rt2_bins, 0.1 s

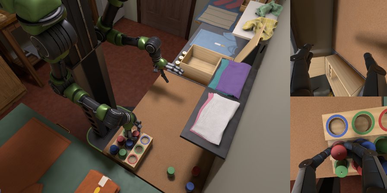R 351 -187 896, 31 -1 -95, -3 -100 0, 30, tips 0 -24 145, 12 21 146, -12 24 146. L 375 213 1001, 84 0 -54, -54 0 -84, 126, tips 0 75 145, 12 -75 147, -12 -74 147. Base. Camera 647 -572 1909, -31 50 -81, 86 51 -1

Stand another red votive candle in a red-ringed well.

0 128 128 128 128 128 128 224 128 124 130 128 130 129 128 132 130 128 128 128 128 128 128 0 128 128 128 128 128 128 128 128 128 128 128 128
